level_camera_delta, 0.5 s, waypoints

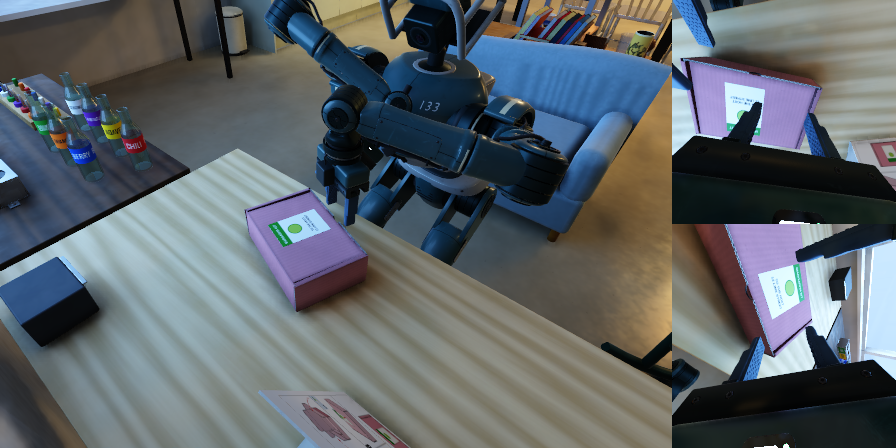R -3 529 715, -67 64 -37, -55 -77 -32, 59. L 18 505 586, -1 100 1, 49 1 -87, 60. Base. Camera 671, 1 68 73, 100 -2 0

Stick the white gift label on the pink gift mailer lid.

R483466541520500465501 L541462437499500499500 B500500500
